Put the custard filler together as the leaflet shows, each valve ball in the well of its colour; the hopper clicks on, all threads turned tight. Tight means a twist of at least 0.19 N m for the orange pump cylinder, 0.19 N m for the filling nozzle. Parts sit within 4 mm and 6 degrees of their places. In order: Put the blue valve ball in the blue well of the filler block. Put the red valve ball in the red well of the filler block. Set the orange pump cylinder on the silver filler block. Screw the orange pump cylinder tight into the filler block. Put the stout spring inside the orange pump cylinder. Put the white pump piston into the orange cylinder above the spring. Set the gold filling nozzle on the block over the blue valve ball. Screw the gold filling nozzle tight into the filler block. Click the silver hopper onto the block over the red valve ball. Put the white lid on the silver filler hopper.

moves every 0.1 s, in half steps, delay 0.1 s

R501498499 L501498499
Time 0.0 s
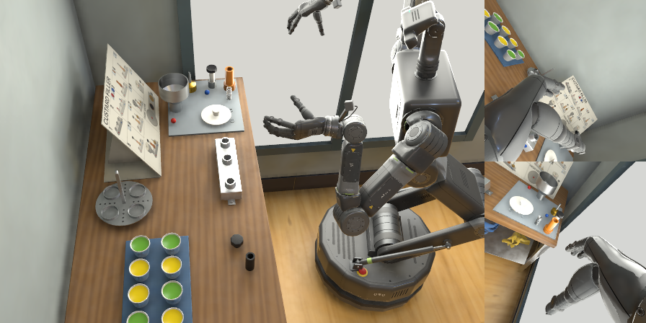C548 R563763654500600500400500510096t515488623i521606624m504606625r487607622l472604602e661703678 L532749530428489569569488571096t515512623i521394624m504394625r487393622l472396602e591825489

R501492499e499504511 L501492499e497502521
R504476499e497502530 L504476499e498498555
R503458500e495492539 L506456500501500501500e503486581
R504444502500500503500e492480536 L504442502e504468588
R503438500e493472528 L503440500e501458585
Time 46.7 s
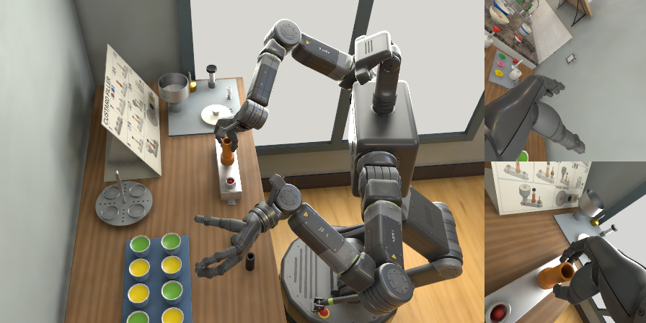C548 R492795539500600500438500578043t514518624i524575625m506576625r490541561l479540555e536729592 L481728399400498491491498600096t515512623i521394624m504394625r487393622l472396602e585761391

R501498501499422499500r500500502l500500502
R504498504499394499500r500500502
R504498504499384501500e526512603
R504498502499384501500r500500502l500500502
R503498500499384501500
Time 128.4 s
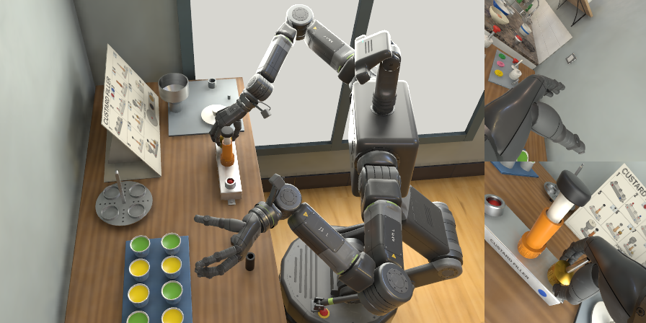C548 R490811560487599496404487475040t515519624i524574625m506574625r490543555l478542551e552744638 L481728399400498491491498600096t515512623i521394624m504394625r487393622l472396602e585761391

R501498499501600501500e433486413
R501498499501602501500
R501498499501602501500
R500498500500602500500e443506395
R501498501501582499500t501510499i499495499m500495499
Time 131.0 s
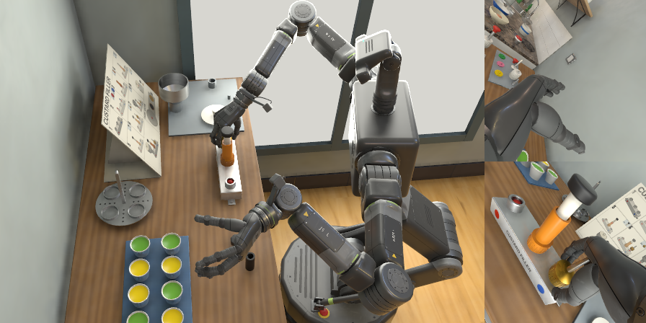C548 R491811560490599491426487434053t515513624i524581625m506581626r490541566l479539559e556740641 L481728399400498491491498600096t515512623i521394624m504394625r487393622l472396602e586761391

R497498503500448500500e497570521
R500500503500442500500e489600518
R501498504500438500500e481600503
R500498503500428500500
R500498503499414501500
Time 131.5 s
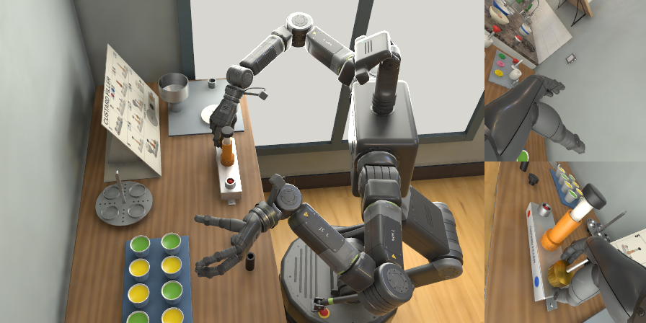C548 R490811560495599488463487408053t515513624i524581625m506581626r490541566l479539559e553760642 L481728399400498491491498600096t515512623i521394624m504394625r487393622l472396602e585761391

R500498500499402501500
R499498499499400501500
R499498499500400500500e429508403
R500498500501400499500i500499500m500499500
R500498500501400501500t500505500i500495500m500495500
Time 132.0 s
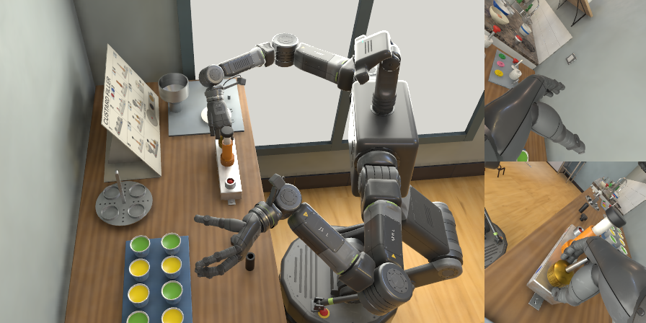C548 R490811560506599487542485410053t515513624i524581625m506581626r490541566l479539559e538766623 L481728399400498491491498600096t515512623i521394624m504394625r487393622l472396602e586761391

R500500500501400501500
R500498500503422500500i500495500m500494500
R503496500503458500500t500504500i500495500m500494500
R503498503504486502500t500499500i500495500m500494500
Ri500499500m500499500e497488494
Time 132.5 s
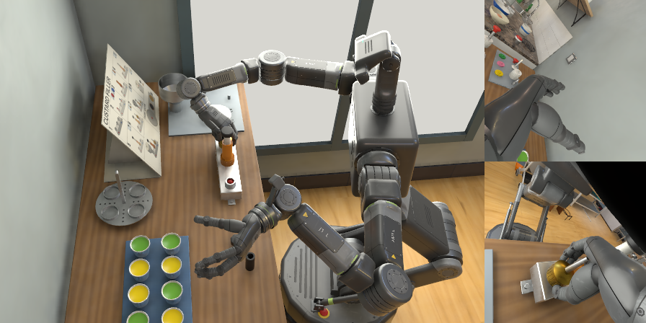C548 R490811559513599491585485449043t515517624i524575625m506575626r490541566l479539559e530766604 L481728398400498491491497600096t515512623i521394624m504394625r487393622l472396602e586761391

Rt501508499i499497499m500497498r500500499l500500499
Rt501516498i499495499m500494498r500500497l501500498
R501498501501524501500t501520496i499491498m500490496l501500497
R503498503501560501500m500490497r500500497
R504498504500590500500i499489498m499488497r500500497l501500497
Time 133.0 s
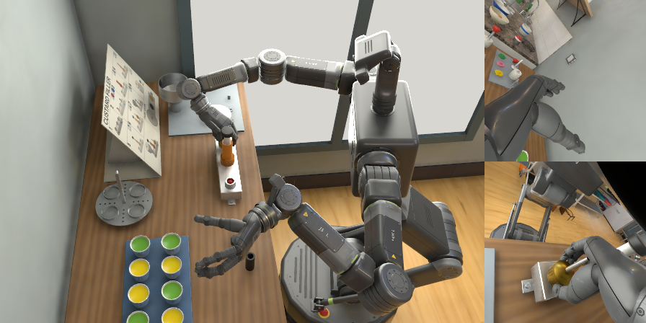C548 R490811559511599492580487442040t515519624i524574625m507574625r490541563l479539557e532766610 L481728399400498491491498600096t515512623i521394624m504394625r487393622l472396602e585761391

R504496504497600500500e558504622
R504496504497602500500r500500497l500501498
R504496504499600501500t502518497m500489497r500500497l500500498
R503498503500600500500e572480589
R503498503500600500500r499501497l500501498
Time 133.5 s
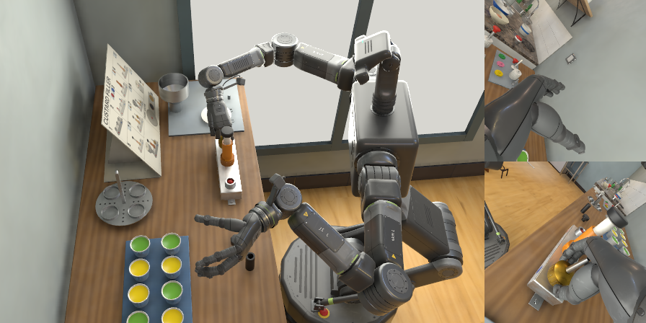C548 R490811560502599487512487402040t514519624i524573625m506573625r491540559l479539554e547765636 L481727399400498491491498600096t515512623i521394624m504394625r487393622l472396602e585761391

R503498503499594501500e558448556
R504498502499580501500e542428532
R504498502499570501500e525402507
R503498503499562501500r500501499l500501499e515392487
R503498503499554501500
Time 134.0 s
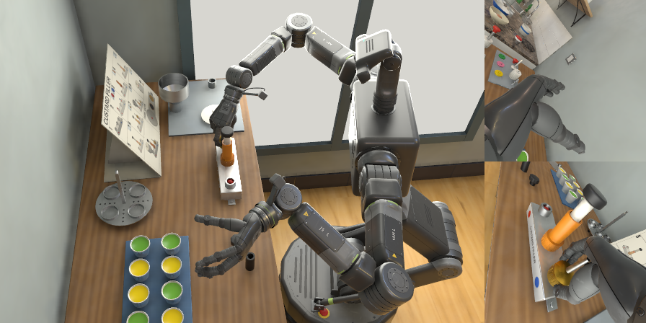C548 R490811559493599489449487415040t514518624i524573625m506573625r490541557l479540552e555752643 L481727399400498491491498600096t515512623i521394624m504394625r487393622l472396602e586761391

R504498502500550500500
R504498502500548500500
R504498502500554500500t503519496r500501499
R504498502500568500500
R504498502500582500500
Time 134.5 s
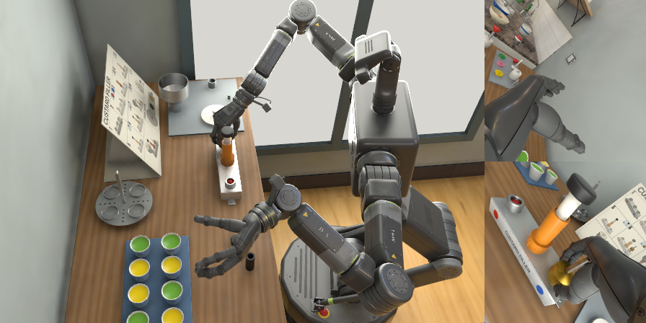C548 R490811559489599493415487449040t514519624i524573625m506574626r490543556l478541551e555740639 L481728399400498491491498600096t515512623i521394624m504394625r487393622l472396602e585761391

R503498500499594501500e450508451
R503498500499598501500
R501498499501600501500e434488406
R501498499501602499500
R501498499501602499500
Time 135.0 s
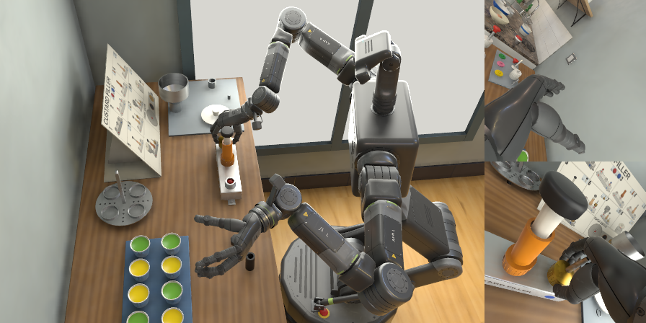C548 R490811559486599503404486524040t515519624i524573625m506573626r490543556l478541551e541740621 L481728399400498491491498600096t515512623i521394624m504394625r487393622l472396602e585761391

R503498500501596499500t502514498i498493499m500492498e450508402
R503498500503564500500t501505500i499498500m500497500
Rt500499500i500501500m500501500
R503498503500506500500t500499500i501501500m500501500
Rt500499500i500502500m500502500
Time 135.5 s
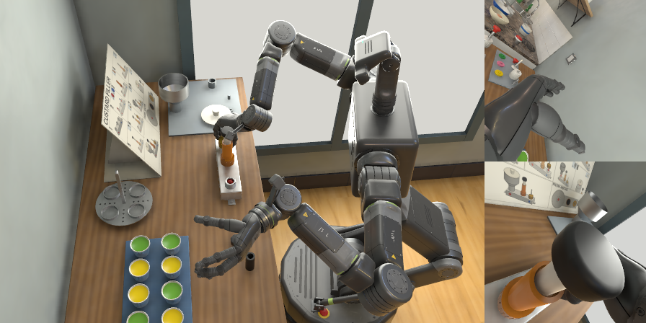C548 R490811559490599510429486569043t514517625i524575626m506575626r490543556l478541551e535741609 L481728399400498491491497600096t515512623i521394624m504394625r487393622l472396602e585761391

Rt500498500i500502500m500502500
Rt500495500i500506500m500506500r500499501l500499501
R503498500t501495500i500505500r500499502l501498503
Rt501497500m500504499r500498506l501498505
R501498501500498500500t501500500i499501500r500499504
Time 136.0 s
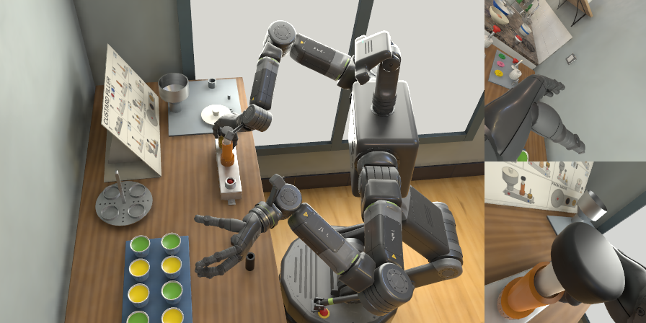C548 R490811559490599510430486570053t515512625i524580626m506581626r490542557l478540553e535741608 L481728399400498491491498600096t515512623i521394624m504394625r487393622l472396602e585761391

R503498503500472500500t500501500
R504498504500436500500r500498503l500500502
R504498504500410500500r500498503e545490589
R505498506499402501500r500499503l500500502
R504498504499402501500r500500502l500500502e561506598
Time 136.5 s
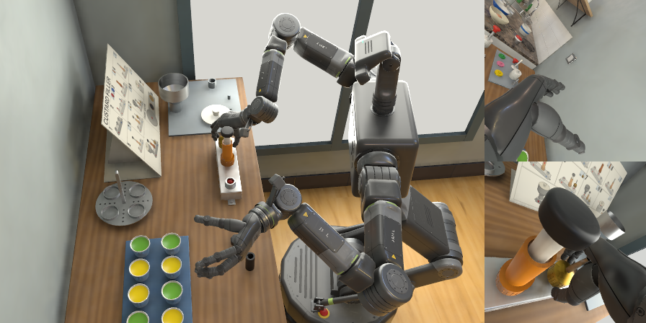C548 R490811560487599504404486526053t515513625i524581626m506581625r490539564l478539557e542740623 L481727399400498491491498600096t515512623i521394624m504394625r487393622l472396602e585761391

R503496503499400501500
R501498504500400500500r500501501l500500502e562504576
R501500504499402499500r500501501e551486548
R501498504499416499500r500501501
R498494504499436501500e520462501
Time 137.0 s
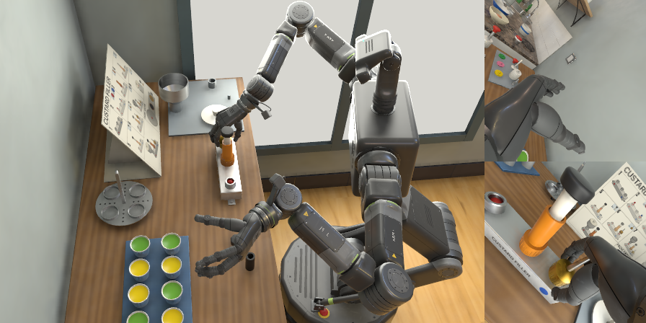C548 R491812560489599495412488454053t515513625i524581626m506581625r490540565l478539560e553740638 L481727399400498491491498600096t515512623i521394624m504394625r487393622l472396602e586761391

R498494504497452503500e510480499
R497496503499458501500e504514510
R497498503499456501500e500560527
R498500504500450500500e494594529
R500500506500442500500e490608522
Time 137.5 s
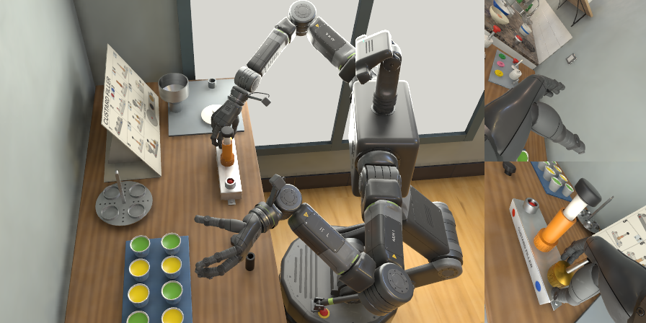C548 R490811560492599489442486420053t515513625i524581626m506581625r490540566l478539560e556745642 L481727399400498491491498600096t515512623i521394624m504394625r487393622l472396602e586761391

R501502504500436500500e480608505
R499494501499426501500
R500498500500412500500
R500496500499402501500
R500498500499398501500
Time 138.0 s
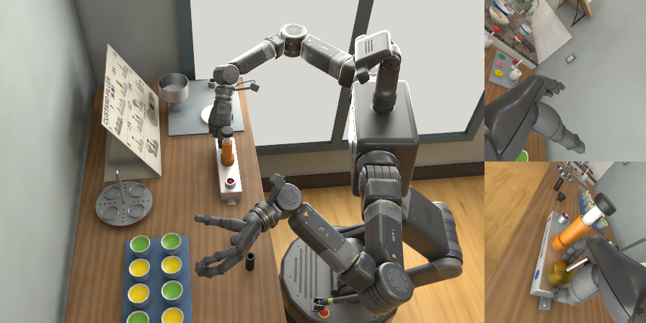C548 R490811560500599486504486401053t515513625i524581626m506581625r490540566l478539560e547764636 L481727399400498491491498600096t515512623i521394624m504394625r487393622l472396602e585761391

R500500500500400500500
R499498499500400500500t500502500i500498500m500499500e430500386
R500498500503398500500t500505500i500495500m500495500
R500498500503402500500
R503498500503430500500t500505500i500495500m500495500
